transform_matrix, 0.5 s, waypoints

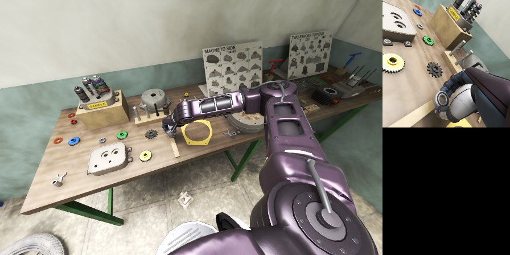R 509 -146 74, 0 0 -100, 94 33 0, 25, tips 13 21 104, 20 59 105, 5 57 105, -9 36 47, -18 35 43. Base. Head -29 49. Camera 120 -43 557, 58 -31 -75, -48 -88 0
matrix: -0.328 0.945 -0.003 0.509 0.945 0.328 -0.003 -0.146 -0.002 -0.003 -1.000 0.074; gripper: 0.025; thumb: 0.013 0.021 0.104; index: 0.020 0.059 0.105; middle: 0.005 0.057 0.105; ring: -0.009 0.036 0.047; little: -0.018 0.035 0.043
base: 0.000 0.000 0.000
head: -0.498 0.849

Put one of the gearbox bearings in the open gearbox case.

matrix: -0.327 0.945 -0.002 0.509 0.945 0.327 -0.005 -0.146 -0.004 -0.004 -1.000 0.074; gripper: 0.010; thumb: 0.014 0.036 0.101; index: 0.019 0.051 0.104; middle: 0.005 0.050 0.102; little: -0.017 0.034 0.044
base: 0.029 0.116 0.247
head: -0.497 0.849
